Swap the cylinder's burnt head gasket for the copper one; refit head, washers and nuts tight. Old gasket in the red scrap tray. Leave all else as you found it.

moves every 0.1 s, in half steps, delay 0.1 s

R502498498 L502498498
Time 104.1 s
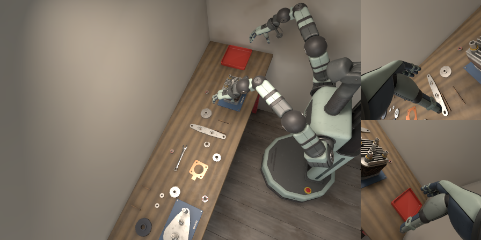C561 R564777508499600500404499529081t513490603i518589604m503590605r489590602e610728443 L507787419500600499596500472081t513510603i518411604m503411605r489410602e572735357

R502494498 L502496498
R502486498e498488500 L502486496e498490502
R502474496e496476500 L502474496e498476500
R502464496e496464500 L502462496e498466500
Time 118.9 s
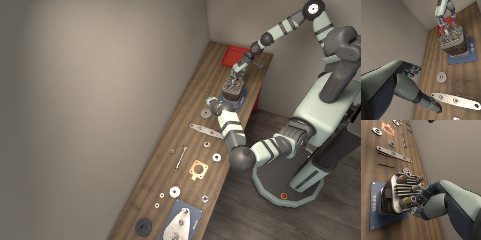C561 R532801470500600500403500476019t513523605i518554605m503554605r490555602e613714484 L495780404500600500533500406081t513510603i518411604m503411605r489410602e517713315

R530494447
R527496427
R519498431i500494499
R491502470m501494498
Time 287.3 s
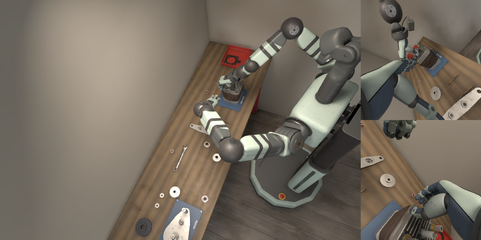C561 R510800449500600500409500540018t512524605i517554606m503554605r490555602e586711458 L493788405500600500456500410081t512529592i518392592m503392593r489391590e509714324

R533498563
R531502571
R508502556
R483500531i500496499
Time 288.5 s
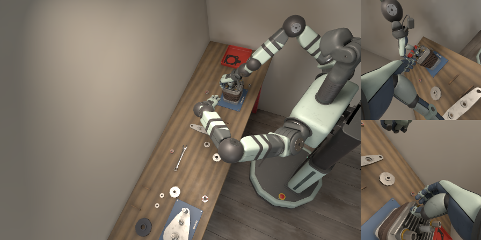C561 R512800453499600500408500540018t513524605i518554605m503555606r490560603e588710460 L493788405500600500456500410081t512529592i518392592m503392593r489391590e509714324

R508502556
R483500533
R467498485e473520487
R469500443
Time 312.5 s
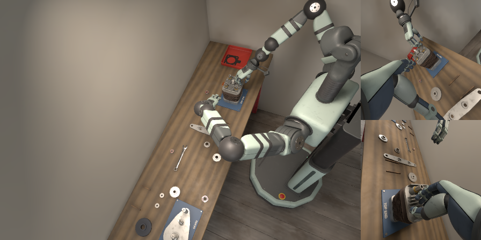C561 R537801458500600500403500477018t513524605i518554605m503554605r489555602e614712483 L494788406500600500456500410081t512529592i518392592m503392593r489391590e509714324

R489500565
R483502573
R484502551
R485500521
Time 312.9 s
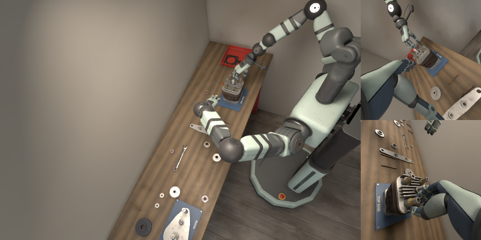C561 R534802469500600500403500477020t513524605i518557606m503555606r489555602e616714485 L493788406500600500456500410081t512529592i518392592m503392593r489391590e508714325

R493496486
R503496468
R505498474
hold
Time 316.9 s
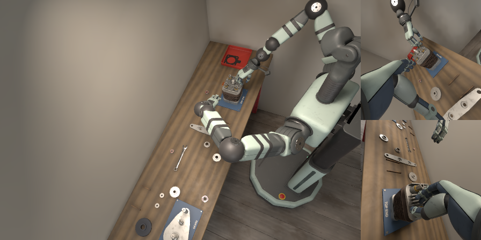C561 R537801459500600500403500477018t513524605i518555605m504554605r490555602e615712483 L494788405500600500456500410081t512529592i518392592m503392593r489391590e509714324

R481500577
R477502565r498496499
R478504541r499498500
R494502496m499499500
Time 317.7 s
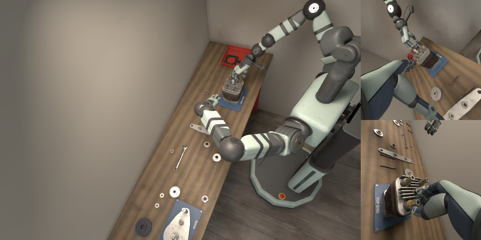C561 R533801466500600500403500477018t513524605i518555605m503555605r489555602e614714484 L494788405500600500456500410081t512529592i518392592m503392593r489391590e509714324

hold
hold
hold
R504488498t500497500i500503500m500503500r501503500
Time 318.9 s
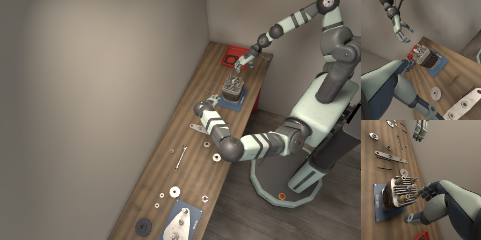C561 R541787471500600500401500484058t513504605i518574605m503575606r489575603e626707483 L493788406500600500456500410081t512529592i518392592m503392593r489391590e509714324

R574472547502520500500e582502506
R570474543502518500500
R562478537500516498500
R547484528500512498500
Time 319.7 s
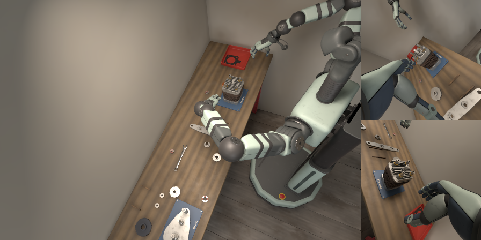C561 R562780485500600500400500503060t513503605i518575605m503575605r489576603e653709483 L493788406500600500456500410081t512529592i518392592m503392593r489391590e508714325

hold
hold
hold
hold
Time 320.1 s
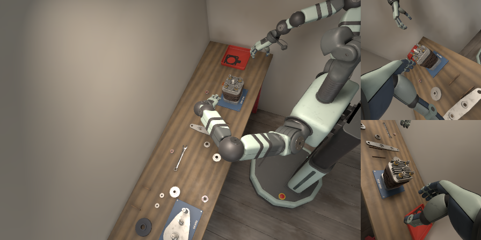C561 R562780485500600500400500503060t513503605i518575605m503575605r489576603e653708483 L493788406500600500456500410081t512529592i518392592m503392593r489391590e508714325

hold
hold
hold
hold
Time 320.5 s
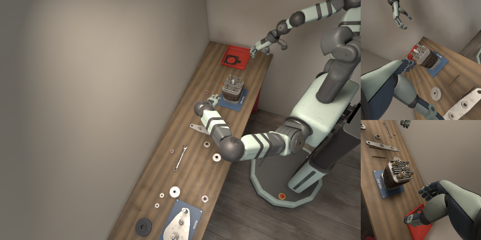C561 R562780485500600500400500503060t513503605i518575605m503575605r489576603e653708483 L493788406500600500456500410081t512529592i518392592m503392593r489391590e508714325

done
